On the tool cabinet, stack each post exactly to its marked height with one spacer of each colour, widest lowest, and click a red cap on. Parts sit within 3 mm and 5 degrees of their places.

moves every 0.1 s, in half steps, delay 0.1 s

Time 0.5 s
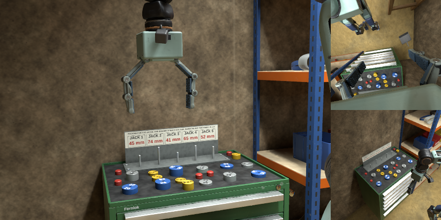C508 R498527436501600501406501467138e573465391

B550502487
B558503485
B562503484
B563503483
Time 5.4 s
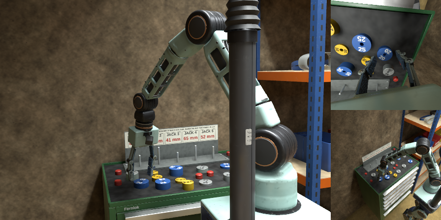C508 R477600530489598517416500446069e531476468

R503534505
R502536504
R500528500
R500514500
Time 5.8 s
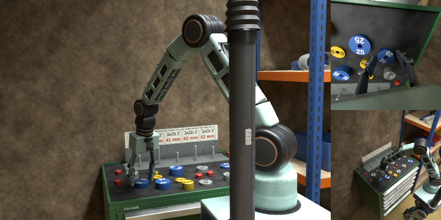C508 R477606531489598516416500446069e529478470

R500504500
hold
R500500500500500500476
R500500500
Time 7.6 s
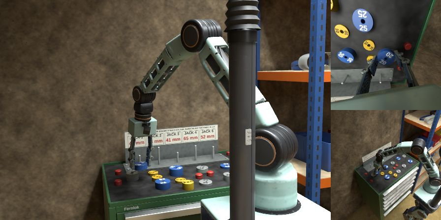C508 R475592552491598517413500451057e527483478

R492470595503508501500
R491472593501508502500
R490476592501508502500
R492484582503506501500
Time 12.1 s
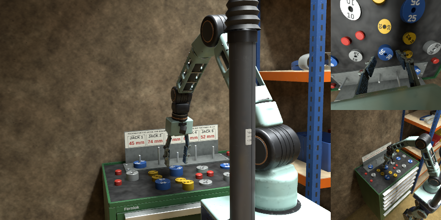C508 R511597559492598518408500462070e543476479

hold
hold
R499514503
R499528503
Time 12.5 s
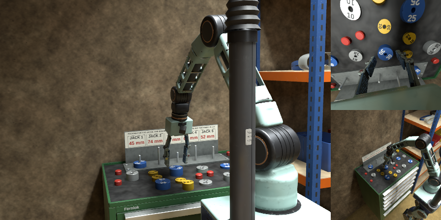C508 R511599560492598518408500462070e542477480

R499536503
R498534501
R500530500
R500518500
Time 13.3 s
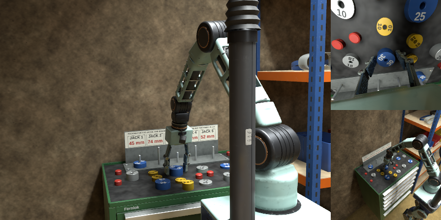C508 R511606560492598518408500462070e540480484

hold
R500500500
hold
hold
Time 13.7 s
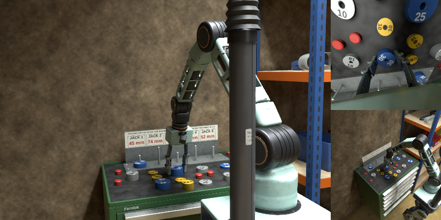C508 R511606560492598518408500462057e540480484

hold
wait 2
R497478504
R493454508
R483428527
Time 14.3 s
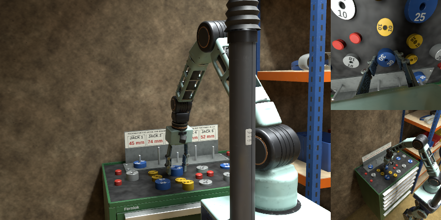C508 R511602561492598518408500462057e541479483

R473414542503502501500
R462418557
R456428567500504500500e475522520
R455436572500504500500
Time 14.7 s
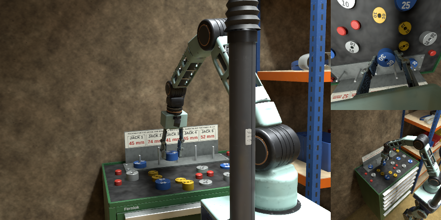C508 R505587570493598518407500463057e538481484

R456444569503504501500
R460456565
R468474554504502503500
R478500535
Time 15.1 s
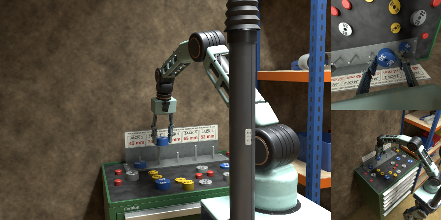C508 R495577586494598518406500466057e533490493

R488514516
R496512505
hold
hold
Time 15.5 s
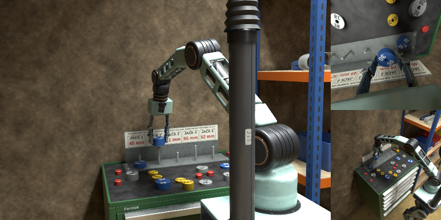C508 R493580588493598519406500466057e532492495

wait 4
R502494499
hold
hold
hold
R499506498
R499516498
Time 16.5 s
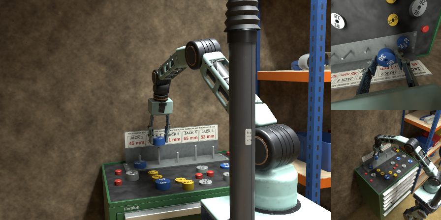C508 R494581588493598519406500466057e532492495

R499526498
R500530500
R502546499
R502560499
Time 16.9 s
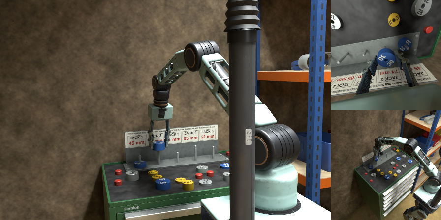C508 R494589588493598519406500466057e531494497

R499564498
R499556498
R502542499
R502528499500500500513
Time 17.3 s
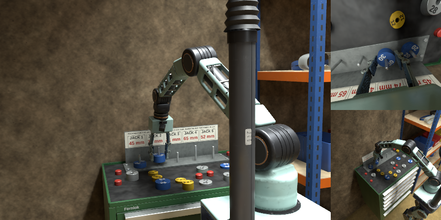C508 R493603588493598519406500465057e529498500

R502512499
hold
hold
R500502500
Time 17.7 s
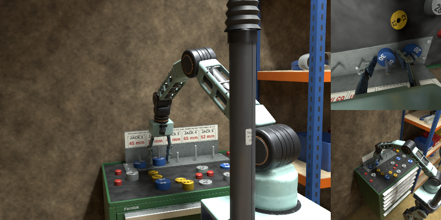C508 R493603588493598519406500466070e529498500

hold
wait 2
R500476500
R504450498
R520436487500502500500
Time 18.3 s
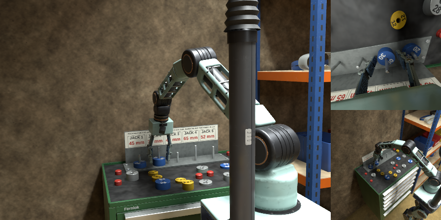C508 R494596587493598519406500466070e530497499

R543444475
R567464464500504500500
R587484455500506500500
R600498453500506500500
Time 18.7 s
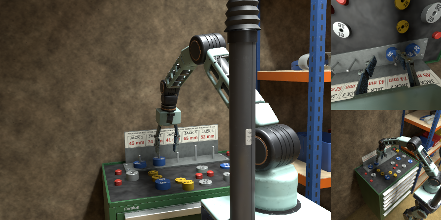C508 R510590579493598520405500469070e538485490

R601504459497508499500
R602512466497508499500
R606516473499510498500
R606516482499510498500
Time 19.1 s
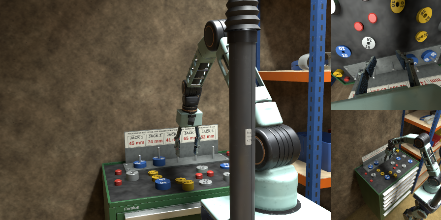C508 R530592572494598520403500474070e548478484

R607518492499510498500
R608518503499510498500
R607518513499510498500
R601520523500510500500
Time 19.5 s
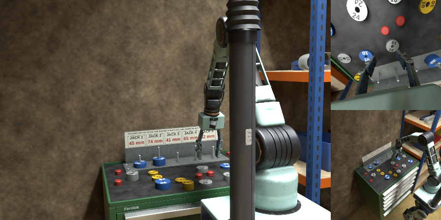C508 R553596572496598520402500482070e556477485

R588522528500508500500
R563524525
R536524517
R513514507
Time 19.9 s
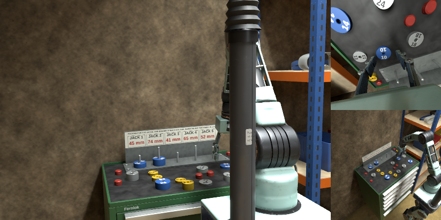C508 R567601577497598520401500485070e561481492

R503504501
hold
R500500500500502500500
hold
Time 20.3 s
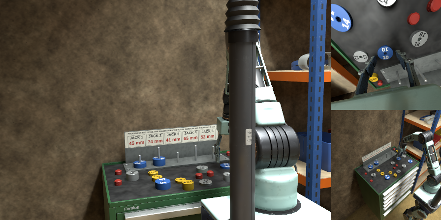C508 R568601577497598520401500486070e561481492

R500502500
R500514500
R500526500e493510513
R500528500
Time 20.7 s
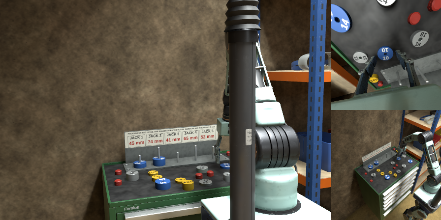C508 R568604577497598520401500486070e561482494

R499520498
R499510498
hold
hold
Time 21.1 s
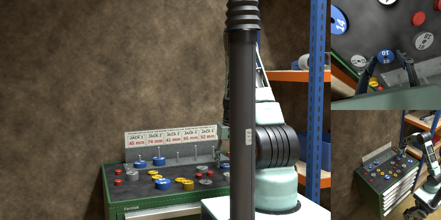C508 R568607577497598520401500486070e560483495

R500500500500500500476
hold
hold
hold
hold
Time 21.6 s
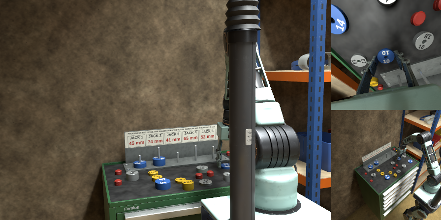C508 R568607577497598520401500486057e560483495

hold
hold
hold
R489480501500498500500
R475458500500496500500
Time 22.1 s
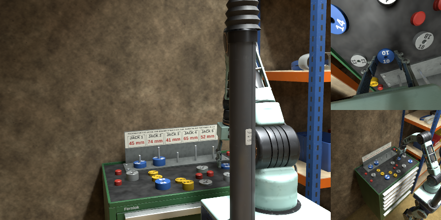C508 R567606577497598520401500485057e560482494

R446446502500494500500
R420450504500490500500
R404456511500488500500
R400460517500486500500
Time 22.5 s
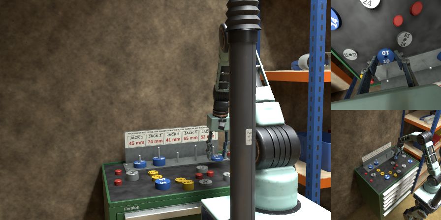C508 R549594579496598519403500477057e555480489

R406464523500486500500
R407466530500486500500
R408466536501486502500
R408470540501486502500
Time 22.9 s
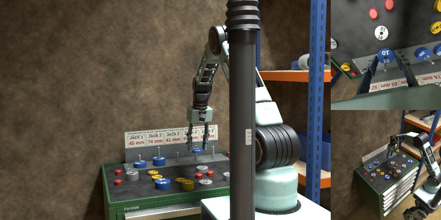C508 R531588585494598518405500468057e548483492

R418482542501490502500
R428498539501494502500
R451514527501496502500
R478524514
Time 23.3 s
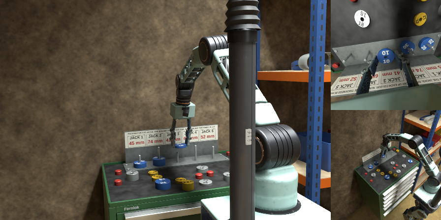C508 R515588593493598518407500463057e541491499

R494516506
hold
hold
hold
R502508499
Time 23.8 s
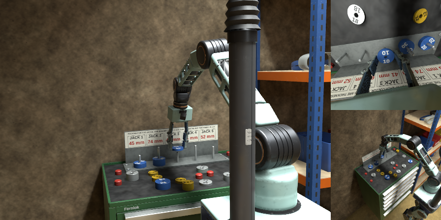C508 R515589593492598518407500463057e541492500

R502520499
R502528499
R500532500
R500544500
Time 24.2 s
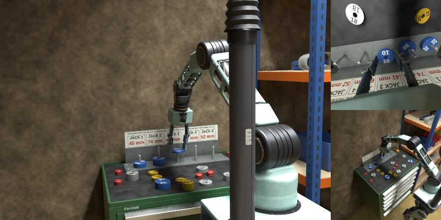C508 R515595593492598518407499463057e541493501

R500554500
R500542500
R502530499502500499513
R500514500
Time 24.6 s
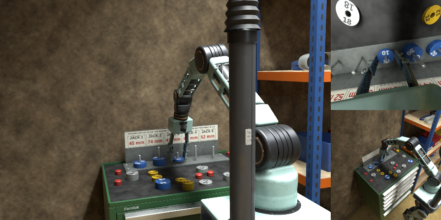C508 R515604593492598518407500463057e540497503

hold
hold
hold
hold
R499478494
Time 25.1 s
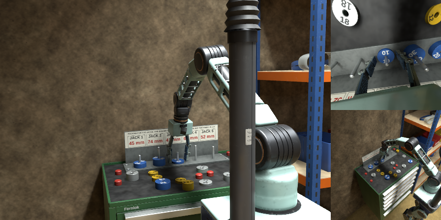C508 R515605593493598519407500463070e539497503

R497456481
R489448454500498500500
R483460425500496500500
R477476406500496500500
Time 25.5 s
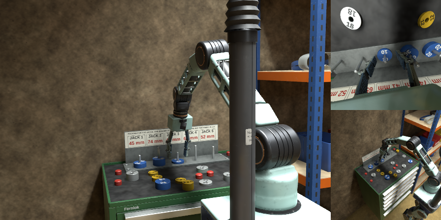C508 R513596584492598519408500462070e540488495

R476490397497496499500
R475500395497494499500
R474502396497494499500
R474502396498494501500
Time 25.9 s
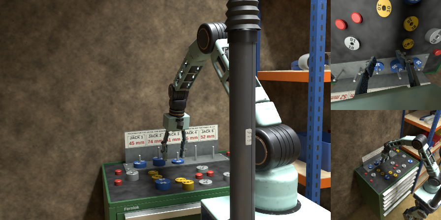C508 R508594565492598519409500459070e541478481

R475500395
R476500397499496498500
R476502400499494498500
R476504404
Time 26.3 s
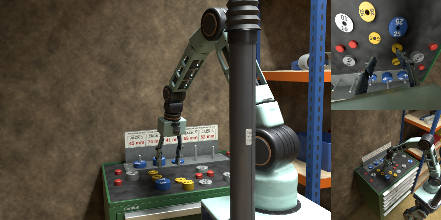C508 R502594543491598519410501455070e543471467

R479508411497496499500
R486514435
R490516465
R494512485
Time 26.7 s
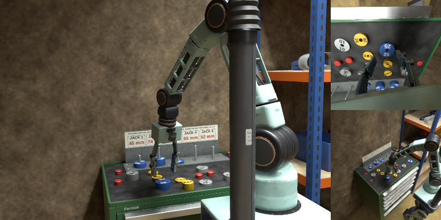C508 R498597526491598518412501453070e544469461

hold
hold
hold
hold
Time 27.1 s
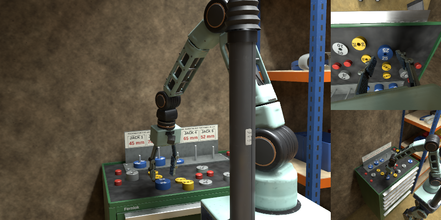C508 R497598525491598518412500453070e544469461

hold
R500502500
hold
hold
hold
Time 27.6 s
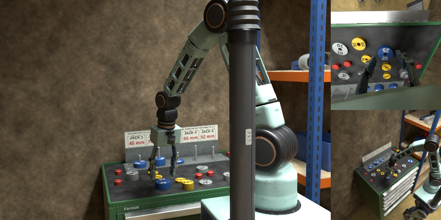C508 R497598525491598518412500453070e543469461

R501520502
R501538502
R499540503e475512516
R501530502
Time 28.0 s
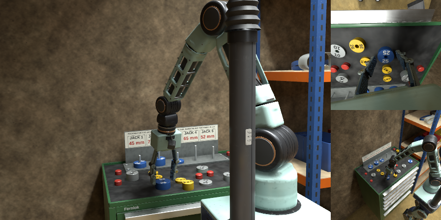C508 R497604526491598517411500453070e540471464

R502516499
R500504500
R500500500
R500500500500500500476
hold
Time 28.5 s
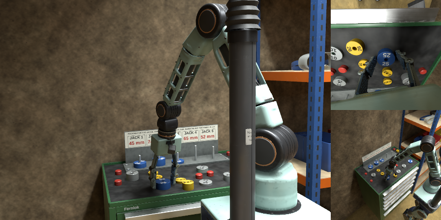C508 R498606525491598518412500453070e538472465

hold
hold
hold
hold
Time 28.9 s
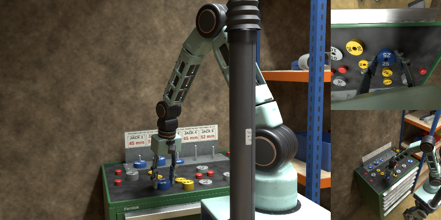C508 R498606525491598518412500453057e539472465

hold
hold
R506480511
R514460526
R527452554501502502500
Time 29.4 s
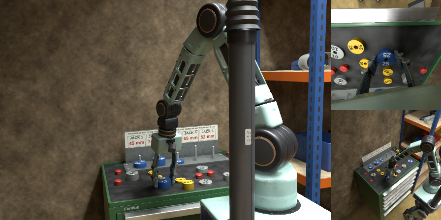C508 R500601529491598517412500453057e541471465

R538454575501504502500
R544462590500506500500
R545466592502506499500
R547470591503506501500
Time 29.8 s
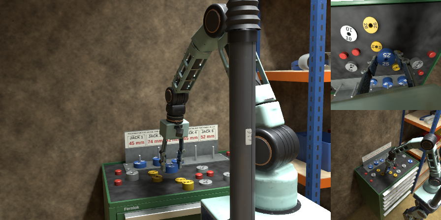C508 R509594548492598517410500457057e544472470

R548468593503508501500
R548470590502508499500
R547470591502508499500
R547470591503508501500
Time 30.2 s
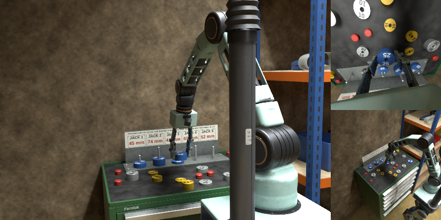C508 R519588566493598517408500462057e546476479

R547470591503506501500
R547470591503506501500
R547470591502506499500
R545474587502506499500
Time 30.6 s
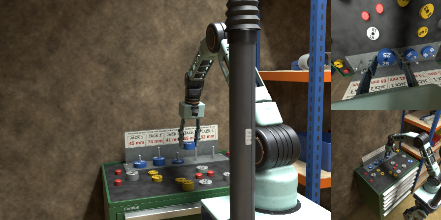C508 R529583585493598518406500466057e548482491

R542480582503506501500
R530496559
R518508533
R505508513
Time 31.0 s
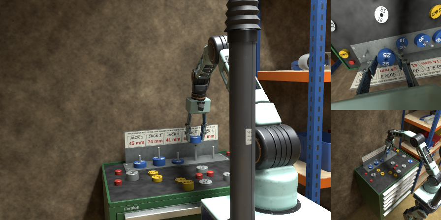C508 R536582598494598518405500469057e550490500

hold
hold
hold
R501496497
hold
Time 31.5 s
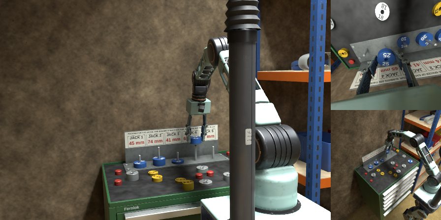C508 R536583598494598519405500469057e550490500

R499500498
R499510498
R499520498
R500524500
R502534499
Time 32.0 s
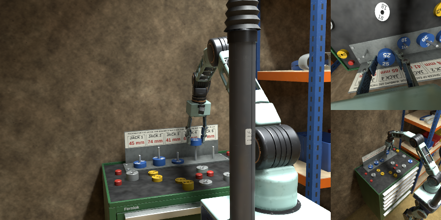C508 R536586598494598519405500469057e549491501

R502550499
R500558500
R500556500
R500548500
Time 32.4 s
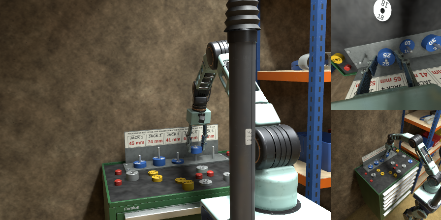C508 R536599598494598519405500469057e549494505

R500532500
R500518500500500500513
hold
hold
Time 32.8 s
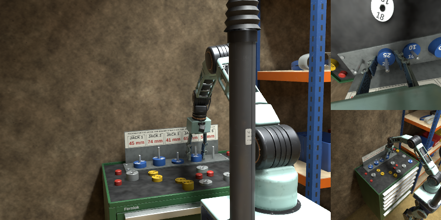C508 R536604598494598519405500469063e548496506

hold
hold
hold
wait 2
R501478497
